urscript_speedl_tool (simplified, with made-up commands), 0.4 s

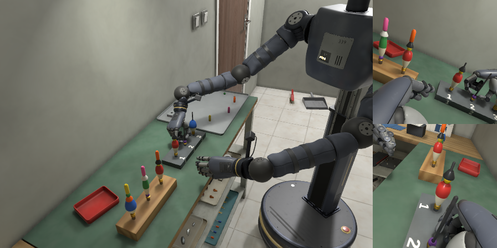R -44 712 967, 28 93 -25, -60 -3 -80, 12, tips 18 28 107, 17 66 108, 7 44 73, -10 40 64, -21 39 59. L 72 644 763, -9 54 84, 100 4 8, 96, tips 15 12 123, 21 -106 124, 4 -106 125, -12 -107 122, -28 -104 102. Base. Camera 755, -3 54 84, 100 5 0

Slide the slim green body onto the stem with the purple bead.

right: speedl(in_tool([0.011, -0.003, -0.139, -0.02, 0.00, 0.03]), a=5)
right: rq_move(223)
right: set_thumb([0.000, 0.000, 0.000])
right: set_index([0.000, 0.000, 0.000])
right: set_middle([0.000, 0.000, 0.000])
right: set_ring([0.000, 0.003, 0.006])
right: set_little([0.000, 0.000, 0.000])
left: speedl(in_tool([0.000, 0.000, 0.000, 0.00, 0.00, 0.00]), a=5)
left: rq_move(0)
left: set_thumb([0.000, 0.000, 0.000])
left: set_index([0.000, 0.000, 0.000])
left: set_middle([0.000, 0.000, 0.000])
left: set_ring([0.000, 0.000, 0.000])
left: set_little([0.000, 0.000, 0.000])
set_base([0.000, 0.000, 0.000])
